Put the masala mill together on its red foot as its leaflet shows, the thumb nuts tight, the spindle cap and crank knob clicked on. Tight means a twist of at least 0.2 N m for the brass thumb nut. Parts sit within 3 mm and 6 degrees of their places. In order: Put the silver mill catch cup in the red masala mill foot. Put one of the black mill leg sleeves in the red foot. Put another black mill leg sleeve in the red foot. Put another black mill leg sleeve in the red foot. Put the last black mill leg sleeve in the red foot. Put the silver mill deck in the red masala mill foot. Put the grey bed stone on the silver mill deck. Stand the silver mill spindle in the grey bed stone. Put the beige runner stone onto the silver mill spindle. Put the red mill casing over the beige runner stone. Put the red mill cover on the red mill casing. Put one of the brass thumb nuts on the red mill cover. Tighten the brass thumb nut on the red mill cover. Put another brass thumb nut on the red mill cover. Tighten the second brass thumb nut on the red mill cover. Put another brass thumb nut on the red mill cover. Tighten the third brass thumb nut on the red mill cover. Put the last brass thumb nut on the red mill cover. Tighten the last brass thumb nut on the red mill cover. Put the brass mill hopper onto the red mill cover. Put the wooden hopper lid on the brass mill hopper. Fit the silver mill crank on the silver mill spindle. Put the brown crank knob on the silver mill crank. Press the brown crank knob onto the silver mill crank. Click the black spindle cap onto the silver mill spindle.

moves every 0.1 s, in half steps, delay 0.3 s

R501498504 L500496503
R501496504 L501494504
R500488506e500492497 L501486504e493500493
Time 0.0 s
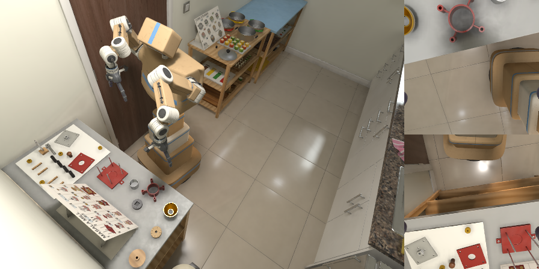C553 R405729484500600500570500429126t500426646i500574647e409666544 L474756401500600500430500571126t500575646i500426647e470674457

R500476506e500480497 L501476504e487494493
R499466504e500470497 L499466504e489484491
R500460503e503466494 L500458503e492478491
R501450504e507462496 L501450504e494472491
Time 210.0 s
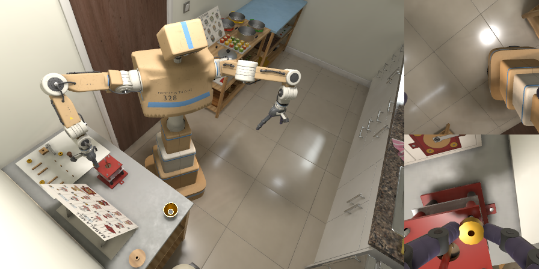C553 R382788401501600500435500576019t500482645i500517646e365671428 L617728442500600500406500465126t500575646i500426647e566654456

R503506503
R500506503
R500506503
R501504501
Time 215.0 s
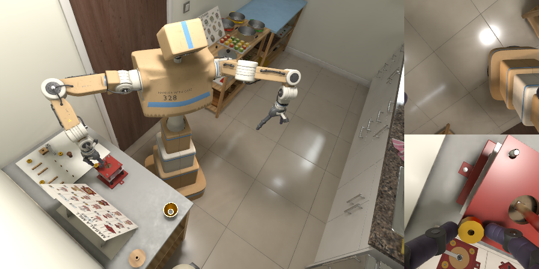C553 R383792401500600500600500495025t500479645i500521646e358684433 L617728442500600500406500465126t500575646i500426647e566654456

R500496503500382500500
R500496503500382500500
R501496504499384499500e511480489
R500496506499384499500
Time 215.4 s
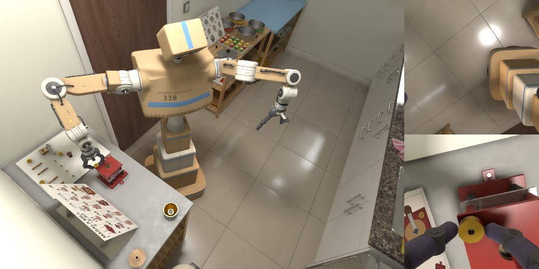C553 R383792401500600500568500573026t500478645i500521646e360681431 L617728442500600500406500465126t500575646i500426647e566654456

R500496503499386501500
R500496503499382501500
R501496504500386500500
R500496503500384500500e519482482
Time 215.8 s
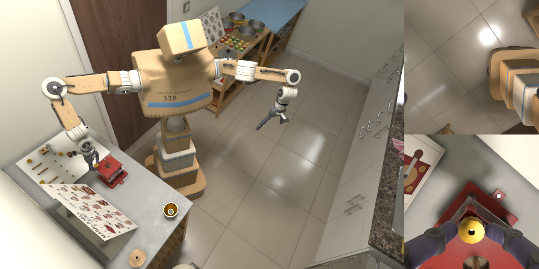C553 R383792401501600500487500599026t500478645i500521646e362678429 L617728442500600500406500465126t500575646i500426647e566654456

R500496503500392500500
R500496503500434500500
hold
hold
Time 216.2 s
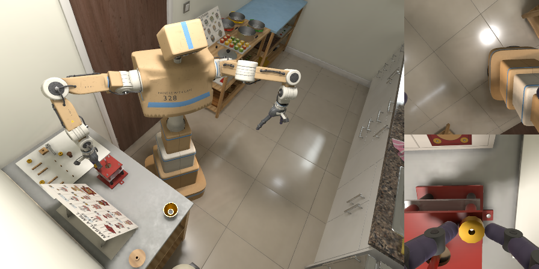C553 R382792401500600500415500552026t500478645i500521646e366674425 L617728442500600500406500465126t500575646i500426647e566654456

R501496504499500499500
hold
R501496501500500500500
hold
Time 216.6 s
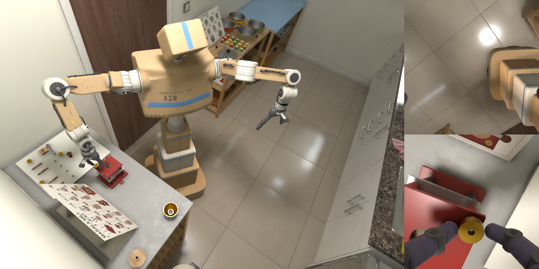C553 R382792401500600500403500525026t500478645i500521646e367673424 L617728442500600500406500465126t500575646i500426647e566654456

hold
R501496504500506500500t500504500i500495500
R501496504500518500500
R500498503500556500500i500495500
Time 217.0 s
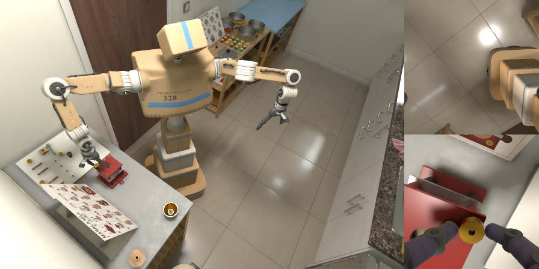C553 R382792401500600500403500525026t500478645i500521646e367673424 L617728442500600500406500465126t500575646i500426647e566654456

R500498503500596500500t500501500i500497499
R501496504500612500500t500504499i500491497
R501496504499616501500t500509497i500485494e490516507
R500498503499616501500t500510496i500484493
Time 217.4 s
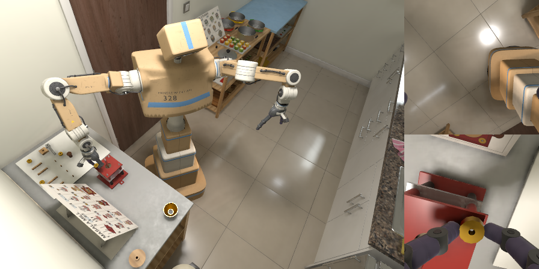C553 R382792401500600500410500544022t500481646i500519647e366674425 L617728442500600500406500465126t500575646i500426647e566654456

R500496503500618500500t500511496i500483494
R500496503500618500500i500484494
R500496503500616500500
R501496504500616500500
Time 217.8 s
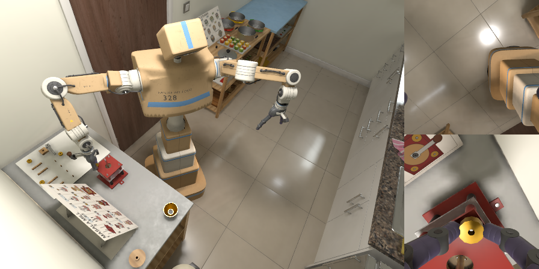C553 R382792401500600500475500597019t500481646i500517646e363677428 L617728442500600500406500465126t500575646i500426647e566654456

R501496504500616500500e494516506
R500496503500614500500
R501496504500616500500
R501496504500616500500
